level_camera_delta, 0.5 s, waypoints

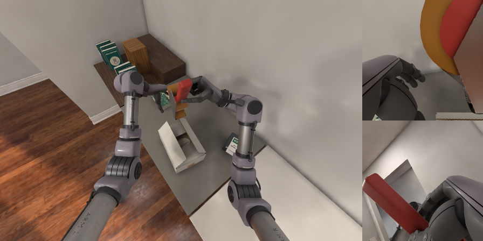R 4 345 322, -93 11 -35, -35 -51 79, 15, tips 15 25 125, 21 56 125, 5 54 125, -12 43 55, -28 40 51. L -60 524 425, 40 89 -23, -66 11 -74, 87, tips 15 5 124, 25 -98 125, 5 -98 125, -15 -98 122, -38 -93 107. Base. Head 0 58. Camera 837, 0 85 53, 100 0 0

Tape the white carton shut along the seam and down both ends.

R500499501501500500485t503542483i498477488m500484491r500500500l500500500 L500499501500500500500t500499501i500501500m500500500r500500500l499497498 B450516461 E501500
